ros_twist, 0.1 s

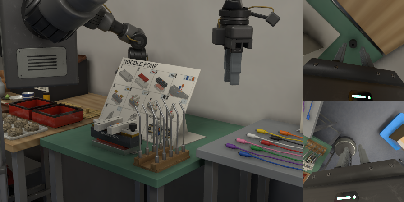R 440 -401 351, -1 0 -100, -17 -99 0, 28. L 521 592 55, 0 0 -100, 49 87 0, 40. Base. Camera -57 -1295 549, 31 92 -24, 95 -32 0

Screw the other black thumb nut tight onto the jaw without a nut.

right_twist: {linear: {x: 0.000, y: 0.000, z: 0.000}, angular: {x: 0.00, y: 0.00, z: 0.00}}
right_gripper: {position: 0.028}
left_twist: {linear: {x: -0.003, y: 0.000, z: -0.001}, angular: {x: -0.01, y: 0.01, z: 0.02}}
left_gripper: {position: 0.040}
cmd_vel: {linear: {x: 0.000, y: 0.000}, angular: {z: 0.00}}
